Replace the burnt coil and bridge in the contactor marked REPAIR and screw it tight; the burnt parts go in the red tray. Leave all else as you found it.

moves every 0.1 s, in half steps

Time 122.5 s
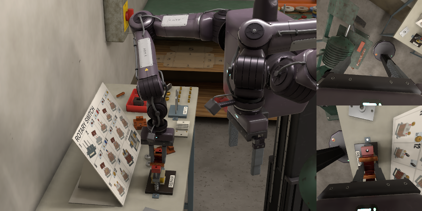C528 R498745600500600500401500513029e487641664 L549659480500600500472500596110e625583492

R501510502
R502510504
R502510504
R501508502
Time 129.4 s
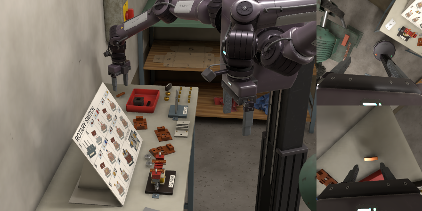C528 R451755771500600500563500578064e509648737 L551660521500600501472499596110e626583534

hold
hold
hold
hold
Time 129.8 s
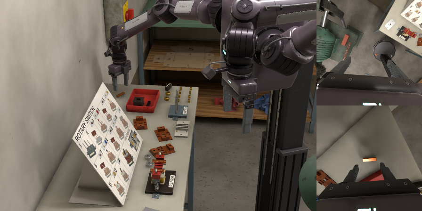C528 R451756773500600499563500578064e509648737 L551659523500600500472500596110e627583534

hold
R503508501
R499522507
R497532511
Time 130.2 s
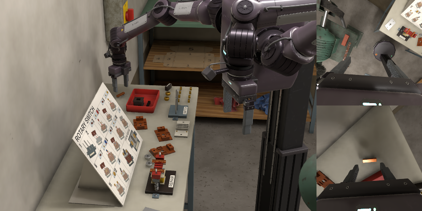C528 R451758773500600500563500578064e507651734 L551659522500600500472500596110e627583534

R497536511
R500534504
R502528499
R504516498
